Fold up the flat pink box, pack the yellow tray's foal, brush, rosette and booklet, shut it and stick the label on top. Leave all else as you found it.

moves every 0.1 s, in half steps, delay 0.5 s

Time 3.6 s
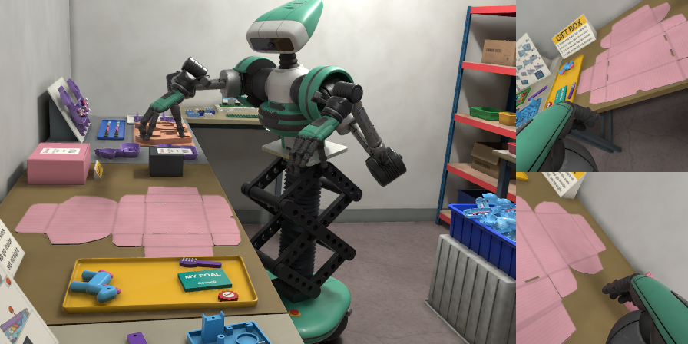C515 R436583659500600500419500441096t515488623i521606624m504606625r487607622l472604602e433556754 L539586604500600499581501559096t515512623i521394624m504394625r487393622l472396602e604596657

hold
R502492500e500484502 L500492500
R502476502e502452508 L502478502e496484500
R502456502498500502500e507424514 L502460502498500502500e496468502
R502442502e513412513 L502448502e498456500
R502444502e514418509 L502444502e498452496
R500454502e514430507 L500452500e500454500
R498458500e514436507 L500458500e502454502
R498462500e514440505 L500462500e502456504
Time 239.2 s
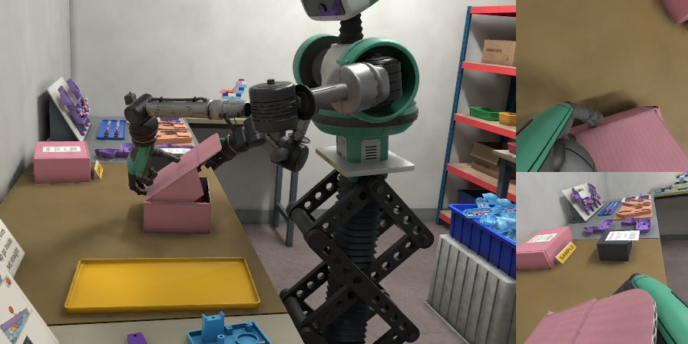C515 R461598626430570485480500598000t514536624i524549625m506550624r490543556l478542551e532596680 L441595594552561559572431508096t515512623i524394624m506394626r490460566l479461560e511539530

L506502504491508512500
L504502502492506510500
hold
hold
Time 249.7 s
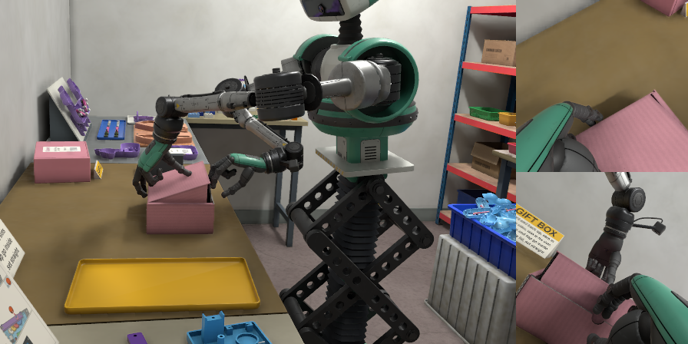C515 R483604600440577480424437486026t515527624i524566626m506570626r490540566l479539560e484554678 L444600595535588531591461510096t514520619i524394624m506394626r490460566l479461560e513533525

R499492566499500524500e532528583 L502512504481504523500t499496501
R492494582499500524500e535516596 L502512502489502523500m500499500
R488496581499502522500e539508596 L500510500495500518500
R490500553501502514500e527504563 L500508498498500510500
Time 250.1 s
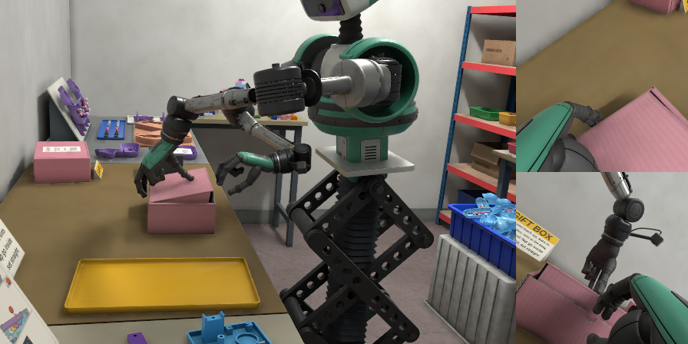C515 R487603602435573481428432487024t515527624i524566626m506567626r490540566l479539560e487561680 L445602595525595520596473510096t515521619i524394624m506394626r490460566l479461560e513531525

L500502500
hold
hold
R500500500 Lt500497502
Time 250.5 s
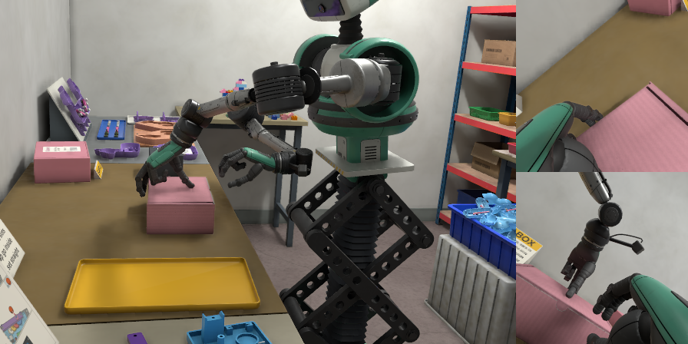C515 R486601616424562482439422489024t515527624i524566626m506567625r490540566l479539560e495568697 L445604595510599510599489510096t514519619i524394624m506394625r490460566l479461560e512530526

Ri500499500 Lt500495503i500502501m500501500
R495500528498500502500t500503500i500498500m500499500e518496537 L500476498500502502500t501486505i500510501m500507500
R487500571498500504500t500507499i500496499m500497499r500500497l500500498e544484590 L498438494500506502500t501480505i500515501m500512500
R483500601500500504500t500501500i500499500m500499500r499500500l500501500e568470623 L497428488500516502500t501483503i500512500m500512500
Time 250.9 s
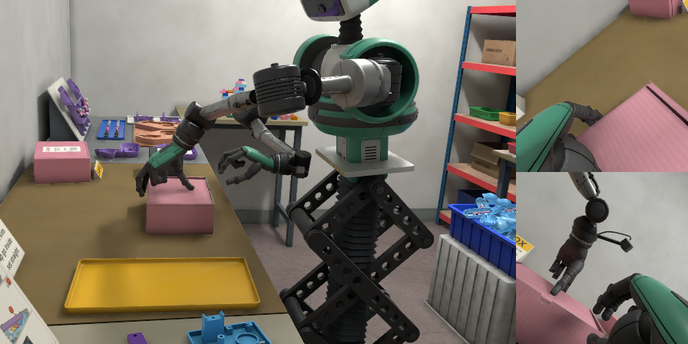C515 R485601621421559482442419489024t515527624i524566626m506566625r490540566l479539560e498569704 L445605595508599509599491510096t514519619i524394624m506393625r490460566l479461560e513530525

R483500609500500506500t500498500i500501500r500500501l500500501e570452619 L503452478500528502500t500489501i500510500m500512500
R483502609500500506500l500500501e559436599 L503476472500536504500i500512500m500512500
R483500607500500506500e554426584 L500486466500540504500i500512500m500512500
R481502605500500504500e555426573 L500490466500540504500t500498498i500511500m500512500
R481502607498500504500e561426563 L501490468500538504500t500492500i500512500m500512500
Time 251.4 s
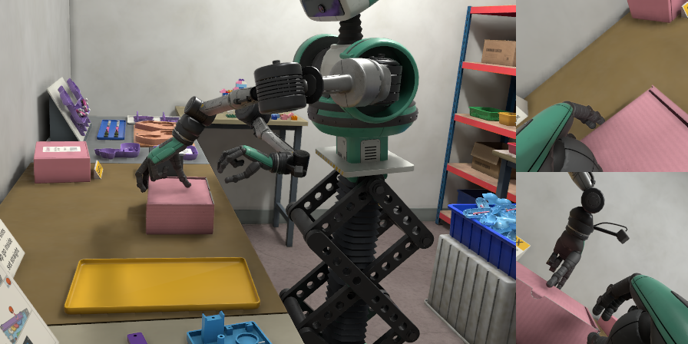C515 R484601627421558482443419489019t515530624i524564625m506565625r490540566l479539559e502568713 L444599594507599509599492508090t515507623i524405626m506400625r490460566l479461560e513528524

R481502609498500504500e571432553 L501490470500538504500t500488500i500505500m500512500
R481500609500500506500e572434545 L501488468500540504500t500488500i500506500m500505500
R481500609 L503490468498540504500t500489500m500505500
R481500607500502504500 L502490466498540504500t500489500
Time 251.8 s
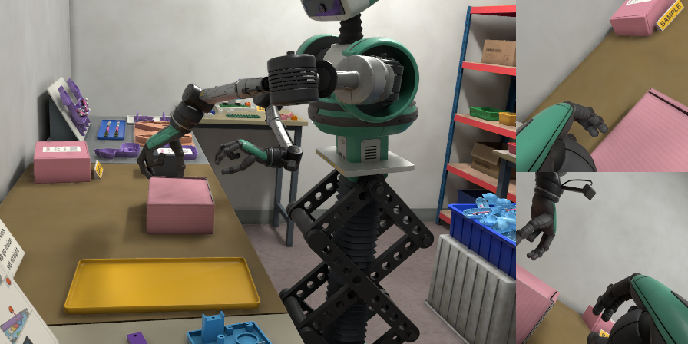C515 R480601650419555482446417489021t515529624i524565625m506565625r490540566l479539560e516555735 L445592589507600507599494484063t515496625i524420626m506416625r490460566l479461560e519524518

R481500607500502506500 L501490468500540504500t501493499i499505499m500506499r500500499l500499499
R481502607500500506500 L501492468500540504500t500499500i500501500m500501500r500500499
R479502607500500504500 L503492468498540502500t500498500i500501500m500501500r500501500
R475504603500502504500 L503490468498540504500i500498500m500498500r500500501l500500501
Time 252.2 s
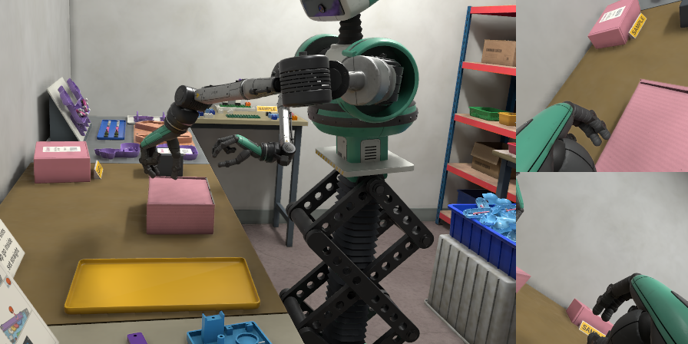C515 R476601673417552481449415489022t515528624i524565625m506565625r490540566l479539560e530540747 L445590582506600505590497457040t515485624i524430626m506430625r490460566l479461560e525524513

R456510578498502504500 L501490468500540504500t500498500
R430520539 L501492468500540504500m500499500
R434520509 L501492468498540504500
R466510498 L501492468498540504500e490502506
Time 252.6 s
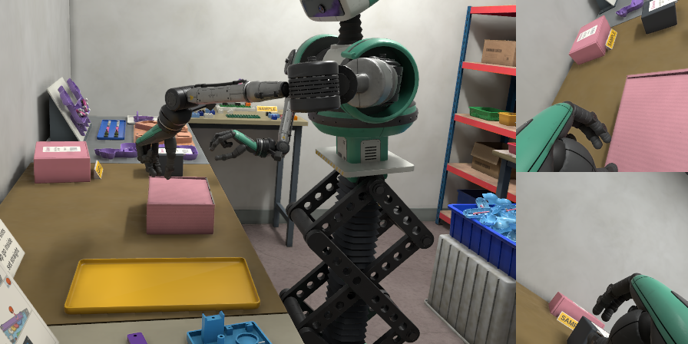C515 R472601695415550481452413489022t515528624i524565625m506565625r490540566l479539560e541529751 L445588575504600502575499433026t515475624i523435625m506435625r490460566l478461559e528526510

L501492476498530502500
R502500498 L501494488500514500500
L502498498500504500500
hold
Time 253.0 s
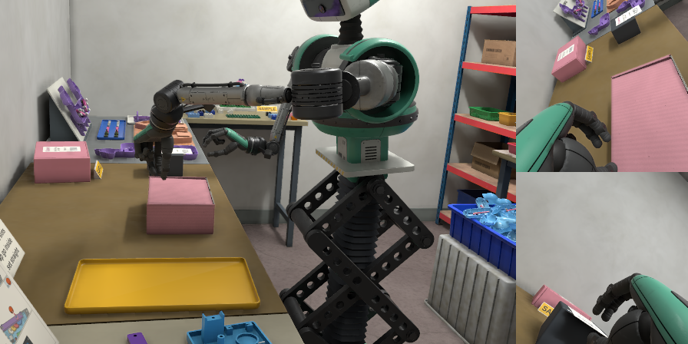C515 R463604712414547481454412490022t515528624i524565625m506565625r490540566l479539560e541529751 L446586568502600501553500415026t515474624i523433625m506433625r490460567l478461560e529529509

hold
hold
hold
L502500498
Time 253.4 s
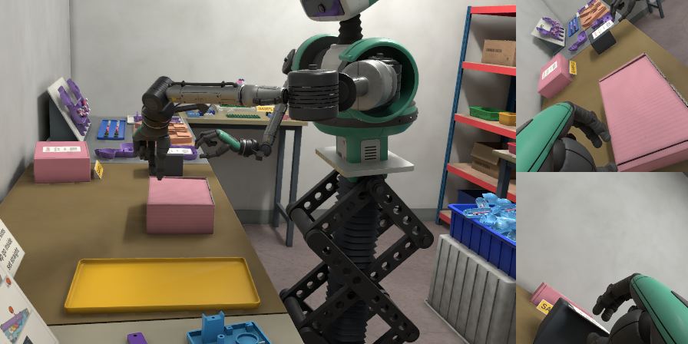C515 R458605711414547481454412490022t515528624i524565625m506565625r490540566l479539560e538531750 L446585564500600500534500406026t515474624i523433625m506433625r490460567l478461560e528529510

hold
hold
R496498500
R476500505
R456502506
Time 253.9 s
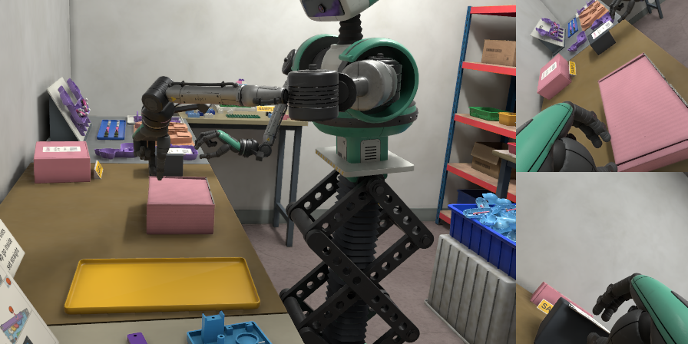C515 R458605711414547481454412490022t515528624i524565625m506565625r490540566l479539560e538531750 L446585564500600500534500406026t515474624i523433625m506433625r490460567l478461560e528529510

R454502502
R464500498
R480498497
hold
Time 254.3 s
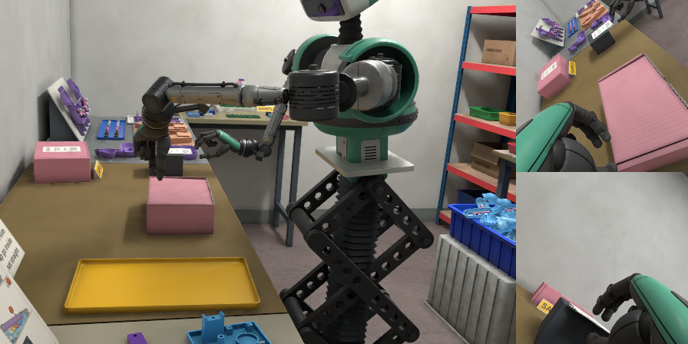C515 R458605711414547481454412490022t515528624i524565625m506565625r490540566l479539560e538531750 L446585563500600500534500406026t515474624i523433625m506433625r490460567l478461560e528530510

hold
hold
Rt500504500i500495500m500495500
hold
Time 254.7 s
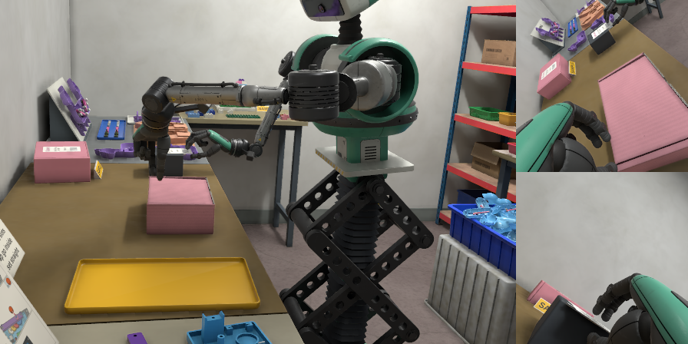C515 R450606712414547481454412490022t515528624i524565625m506565625r490540566l479539560e535533749 L446585563500600500534500406026t515474624i523433625m506433625r490460567l478461560e528530510

Rt500504500i500495500m500495500
Rt500504500i500495500m500495500
Ri500495500m500495500
Rt500503500i500495500m500495500
Rt500504500i500495500m500495500
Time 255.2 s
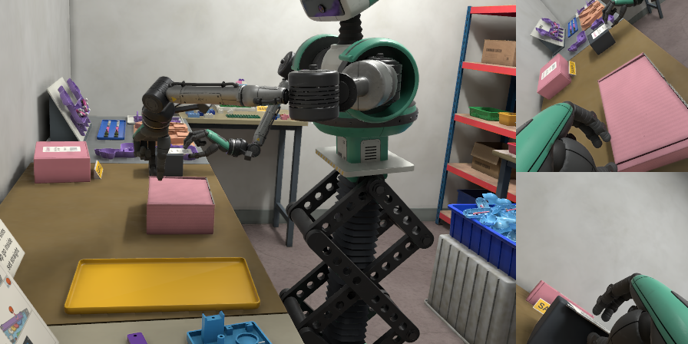C515 R448606712414547481454412490021t515529624i524565625m506565625r490540566l479539560e535533749 L446585563500600500534500406026t515474624i523433625m506433625r490460567l478461560e528530510

Ri500494500m500499500
Rt500504500i500500499
Rt500501500i499497499m500498499
Rt500505498i499495498m500495498r500500498l500500499
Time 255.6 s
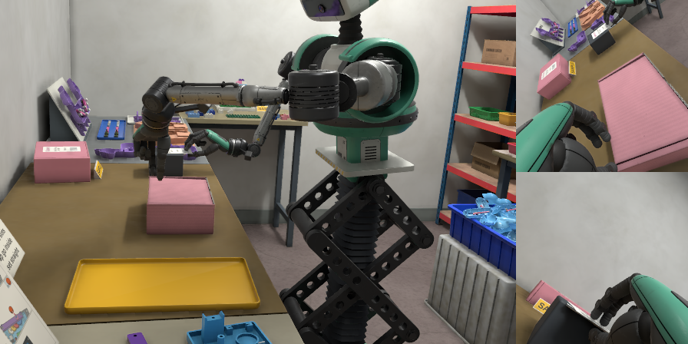C515 R449606712414547481454412490008t515534624i524557626m506557625r490540566l479539560e535533749 L446585563500600500534500406026t515474624i523433625m506433625r490460567l478461560e528530510

Rt501508497i498492497m500494497r500500497l501500497
R500494498r500500497 L500498500
R500482498i499494498r500500497l501501497
R504454500t501506498m499495498r500500497
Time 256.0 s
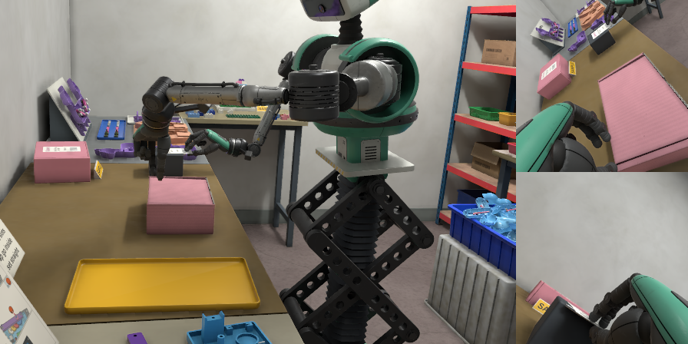C515 R449605712414547481454412490002t515537625i524554626m506555626r490540566l479539560e535533749 L446585563500600500534500406026t515474624i523433625m506433625r490460567l478461560e528530510

R510418502r500500497l500500498
R516396499m499497499r500500497l500500498e577442510
R516392491l500500498e580446504
R512416465500500502500r500501497l500501498e558466501
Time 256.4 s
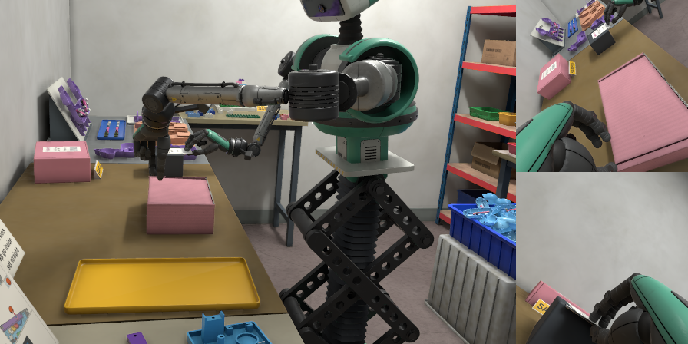C515 R448605712414547481454412490000t515539624i524553626m507554625r490540564l479539557e535533749 L446585563500600500534500406026t515474624i523433625m506433625r490460567l478461560e528530510

R507452428l500501498
R501478400
R501494390r499501499l500501498
R501496390500502500500
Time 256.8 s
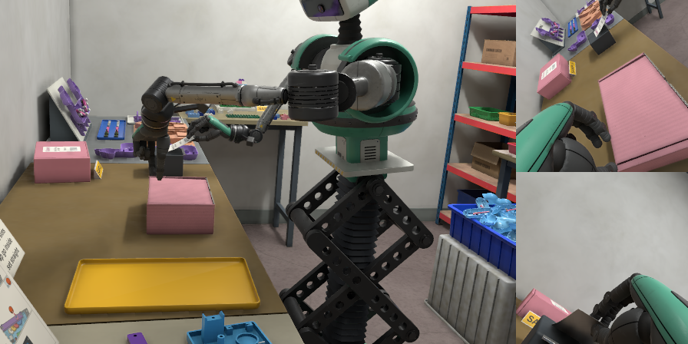C515 R450591712414548482453412490000t515540623i524551625m506552625r490540560l479540555e546524751 L446585563500600500534500406026t515474624i523433625m506433625r490460567l478461560e528529510

R503498390
R503496390t501506498r500501499
R503496390
R501498390
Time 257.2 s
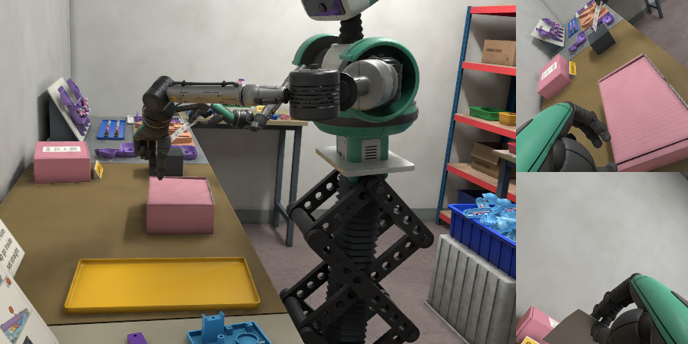C515 R452578699414547482454412490000t515540623i524551625m506552625r491541557l479541552e551521752 L446584563500600500534500406026t515474624i523433625m506433625r490460567l478461560e528529510

R501498390500502502500
R501498390e403560440
R503498392500502500500e407556428
R503496392e414554420
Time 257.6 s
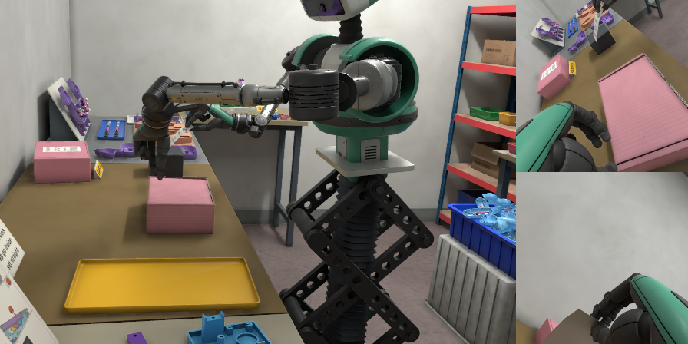C515 R452578675414547483454412491000t515540623i524551625m506552625r490542557l478542551e536530750 L446584563500600500534500406026t515474624i523433625m506433625r490460567l478461560e528529510

R503496390e426556411
R501496390e433552403
R503498390500502500500e443548399
R503498390e453544394
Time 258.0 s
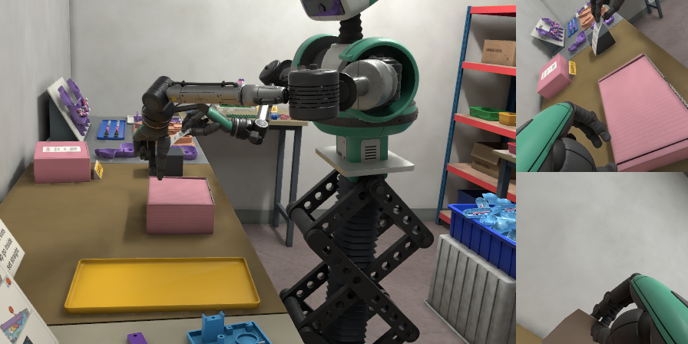C515 R452578652413547484454412491000t515540623i524551625m506552625r490542556l478542551e517543740 L446584563500600500534500406026t515474624i523433625m506433625r490460567l478461560e528529510

R503496390e465536394
R503496392498500500500e473530393
R503496392e481526391
R504498414e490518414
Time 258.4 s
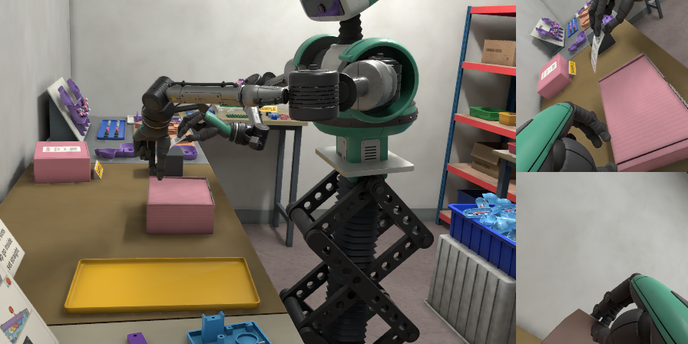C515 R452577629413547484454412491000t515540623i524551625m506552625r490542556l478542551e500554722 L446584563500600500534500406026t515474624i523433625m506433625r490460567l478461560e528529510

R502498458
hold
R500500504
R500498502500500500500
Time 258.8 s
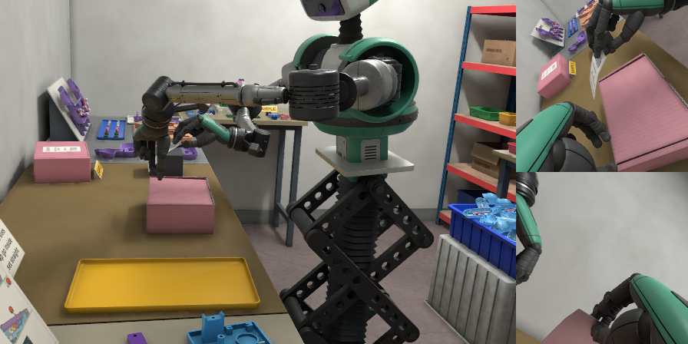C515 R453576606413547486454412492000t515540623i524551625m506552625r490542556l478542551e492563699 L446584563500600500534500406026t515474624i523433625m506433625r490460567l478461560e528529510

hold
hold
hold
R518528503500504500500
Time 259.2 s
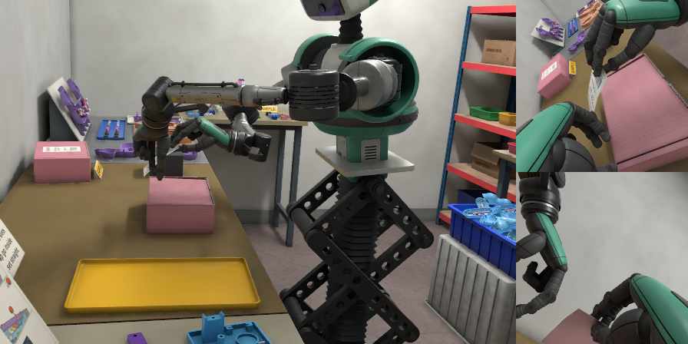C515 R453576595413547485454412492000t515540623i524551625m506552625r490542556l478542551e491565688 L446585563500600500534500406026t515474624i523433625m506433625r490460567l478461560e528529510

R536554504500508500500
R544554506500506500500
R540540506e530540499 L500500504
R534538506e538546506 L501506522
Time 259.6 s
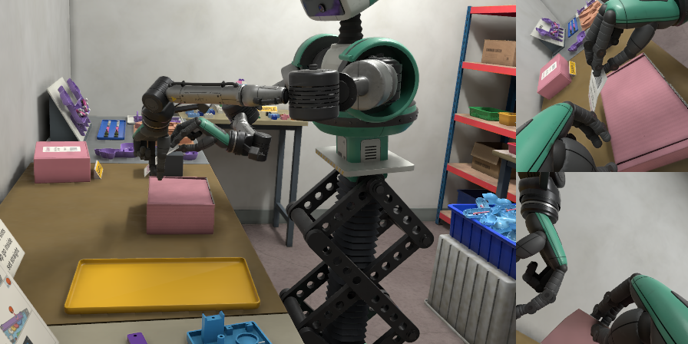C515 R453576595413547486454412492000t515540623i524551625m506552625r490542556l478542551e491565688 L446585563500600500534500406026t515474624i523433625m506433625r490460567l478461560e528529510

R528544507e540544506 L502512546
R522542505e530530503 L501520568500502500500
R516534503 L498524584
R510528502 L496528590
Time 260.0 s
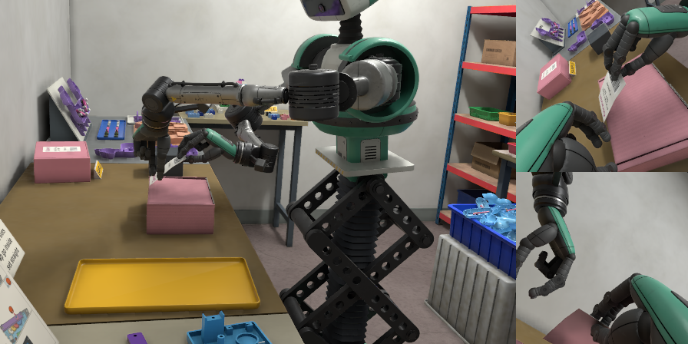C515 R459584596412547489454412494000t515540623i524551625m506552625r490542556l478542551e494570686 L446585563500600500534500406026t515474624i523433625m506433625r490460567l478461560e528529510

R506522502 L496532588
R504518500 L497546570e468512534
R504510500 L498558546
R502504500 L499552522
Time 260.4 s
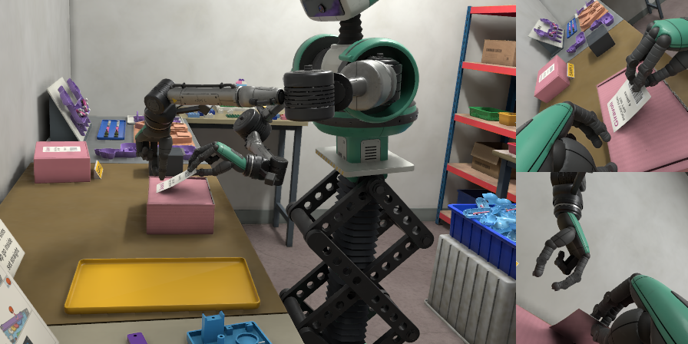C515 R465593597412547489454412494000t515540623i524551625m506552625r490542556l478542551e501578687 L446587572500600500533500406026t515474624i523433625m506433625r490460567l478461560e525530512

L502534508
L506508500
L512496499m500499501
Ri498495498m500498499r500501500 L528494501
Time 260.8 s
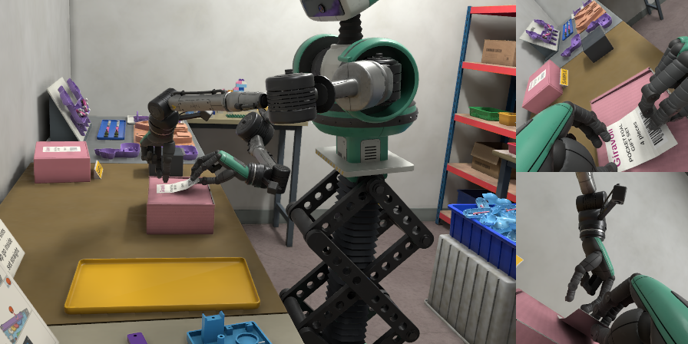C515 R467598597412547489454412494000t515540623i524551625m506552625r490542556l478542551e503580686 L445595589500600499533499406026t515474624i523433625m506433625r490460567l478461560e518533520

L542496504
L534506504
L514514501
L502522500
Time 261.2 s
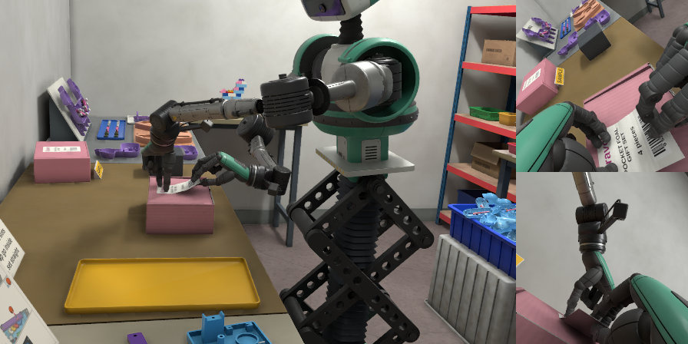C515 R467598597412547489454412494000t515540623i524551625m506552625r490542556l478542551e503580686 L445600593500600500533500406026t515474624i523433625m506433624r490460567l478461560e516535522

L502528500
L502530498
hold
hold
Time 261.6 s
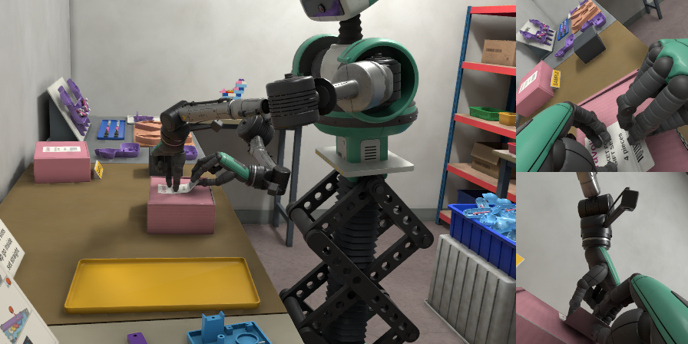C515 R467598597412547489453412494000t515540623i523551625m506552625r490543556l478542551e503580686 L451600593500600500533500406026t515474624i523433625m506432625r490460567l478461560e520534518

R496502500 Lt500495499i500501500m500502499r500500498l501500498
Lt500494499r500500497
R498500500 Lr500500497l501500497
Lm500501500r500500497
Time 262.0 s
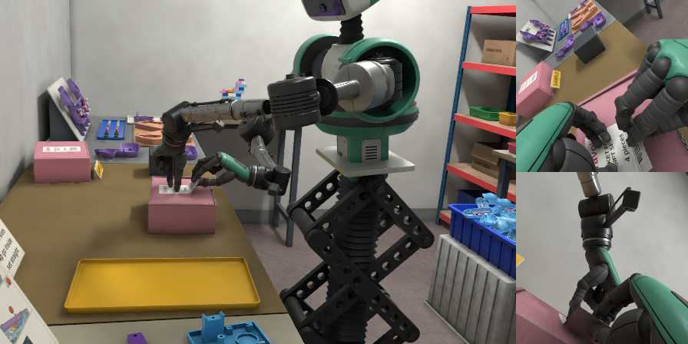C515 R467599597412547489454412494000t515539623i523551625m506552625r490543556l478542551e503580686 L451600594499600500533500406027t515475624i523434625m506433625r490460567l478461560e519535518

Rt501506498i499497499 Lt500493499i500502500r500500497l500500498
Rt500503499i500499499m500499499 Lt500492499m500501500r500500497l500500498
Rt500499500i500501500m500501500 Lr500500497l500500498
Lt500493499r500500497l500499498
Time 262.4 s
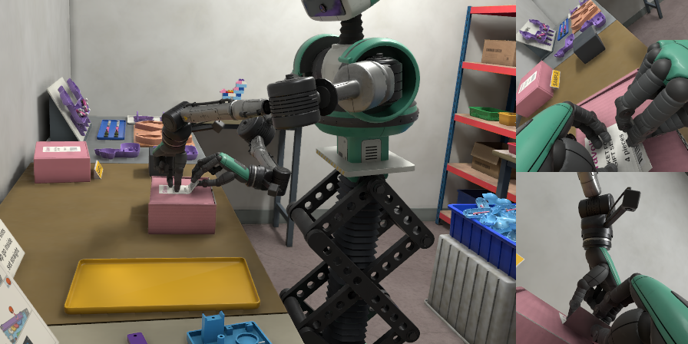C515 R467599597412547489454412494000t515539623i523551625m506552625r490543556l478542551e504580686 L451601594499600499533500406026t515475624i523434625m506435624r490460565l479461558e519535518

Rt500499500i500502500m500502500 Lr500499498l500499498
Rt500498500i500503500m500503500 Lt500494499m500499500
Rt500497499i500504500m500504500 Lt500495499i500501500r500498499
Rt500495500i500507500m500506500r500498503l500499504 Lr500499500
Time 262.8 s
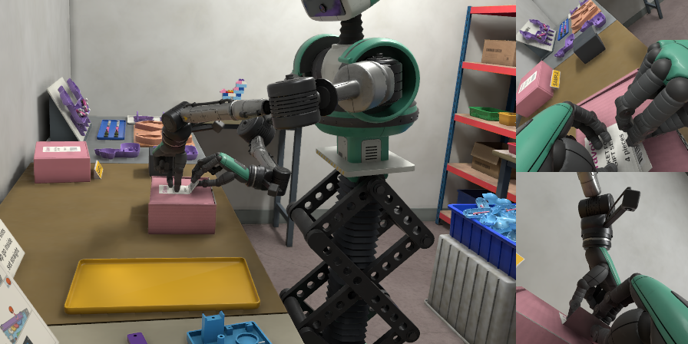C515 R467599597412547489454412494000t515539623i523551625m506552625r490543556l478542551e504580686 L451601594499600500533500406025t515475624i523434625m506436624r490460561l479460556e519535518

Rt500495500r500497504l500499503 Ll500500501
Rt500496501r500498506l501498505 Lt500493499i500502500
Rt501496501l500500503 Lt500492499m500501500l501500500
R498500500l500500503 Lr499499499l500499499
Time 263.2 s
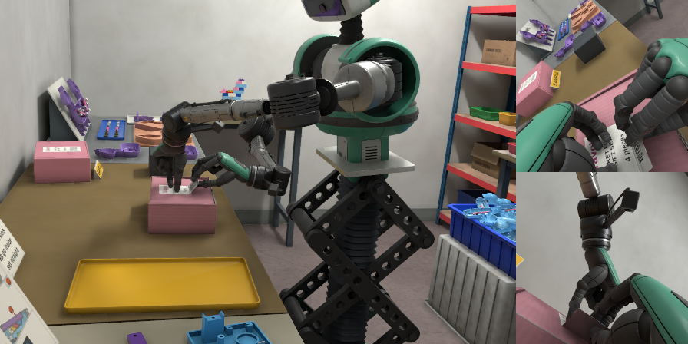C515 R467599597412547489454412494003t515536624i523553625m506554625r490543556l478542551e503580686 L451601594499600500533500406025t515474624i523434625m506436624r490459559l478459553e519535518

R502500500r500500502l500500502 Lr499499498l500499498
R506498502i500501500r500500502
R508498502r500500502l500500501e510508504 Lt500493499m500499500
R516498501t500503499r500500502l500500501e518514505 Lt500494499r500500501l501500500
